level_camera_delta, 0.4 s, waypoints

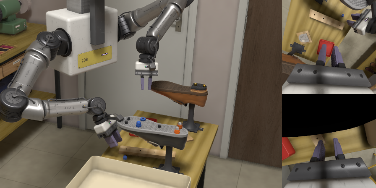R -75 933 1558, 50 85 -17, -43 7 -90, 27. L 46 734 1683, 0 96 -27, -100 0 -1, 18. Base. Camera 1004, 1 42 91, 100 -3 0

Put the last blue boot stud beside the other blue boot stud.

R546546473491488498500 L500500500 B500500500
